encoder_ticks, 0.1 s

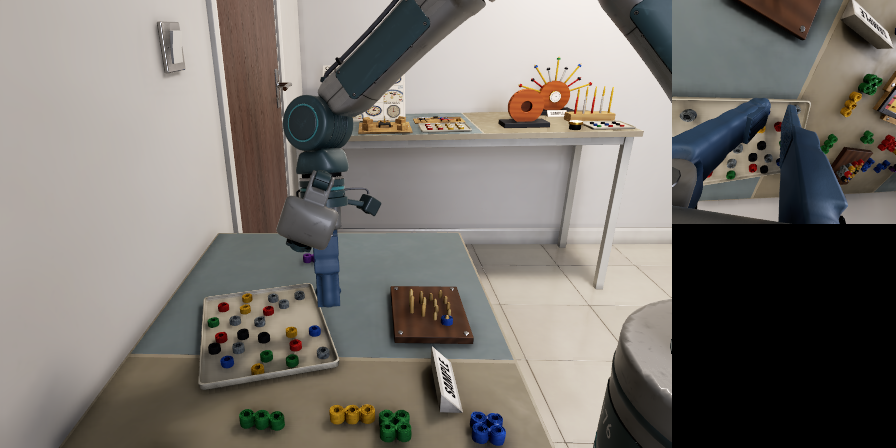R joints 11 33 100 16 55 -34, 561 -43 73, -7 24 -97, -22 94 25, 19. Torso joints 72. Base. Camera 426 544 432, 19 -91 -38, -98 -19 -3
2170,2420,3183,2230,2676,1661,19,72,0,0,2048

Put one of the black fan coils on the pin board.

2143,2503,3048,2218,2729,1644,19,72,0,0,2048
